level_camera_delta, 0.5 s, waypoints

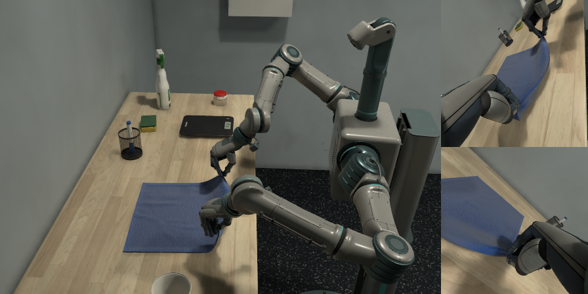R 4 807 1127, -2 100 0, -100 -2 3, 0, tips 15 39 122, 24 52 120, 6 51 122, -8 28 64, -17 31 56. L -5 807 859, -2 100 1, 72 2 -70, 0, tips 18 -53 117, 20 -61 122, 5 -51 123, -12 -48 119, -27 -50 106. Camera 874, 0 53 85, 100 0 0

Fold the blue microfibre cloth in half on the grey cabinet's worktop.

R426464503501500509500t505536479i495482491m499484490r500500500l501500501 L427463502507473508500t503479486i500525490m499509495r500499500l500499500
